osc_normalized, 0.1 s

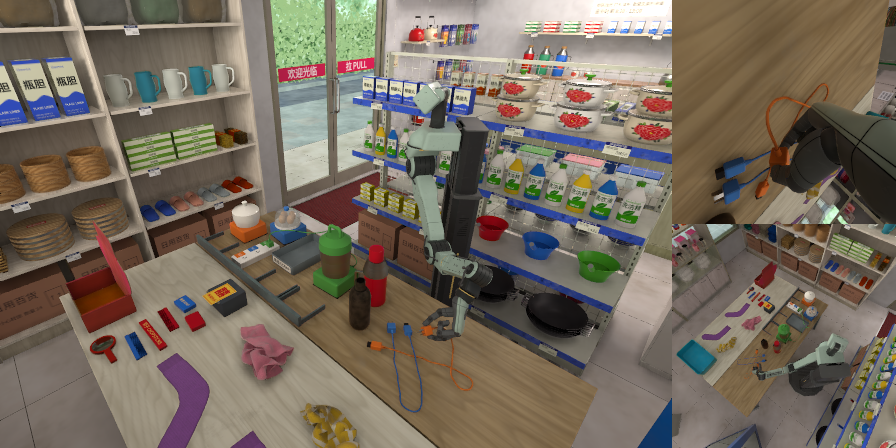R 71 659 76, 86 -3 -51, -34 71 -62, 14, tips 20 33 148, 21 79 150, 8 54 75, -13 52 67. Base. Camera 280 1626 1043, 11 -86 -49, -99 -11 -1

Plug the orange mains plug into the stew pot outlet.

[-0.076, -0.046, -0.040, -0.080, -0.022, 0.043, 1.00, 0.000, 0.000, 0.000, 0.000, 0.000, 0.000, 0.000, 0.000, 0.000, 0.000, 0.000, 0.000, 0.000, 0.000, 0.000]
